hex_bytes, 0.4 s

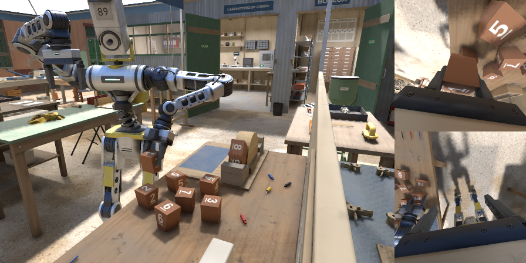R -455 98 871, 0 100 0, -98 0 20, 110. L -176 374 845, -28 84 -47, 86 -1 -52, 58. Base. Camera 507, 0 30 96, 100 1 0

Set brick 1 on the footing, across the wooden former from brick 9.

8008008008008008000008008008008008008009123D2800801
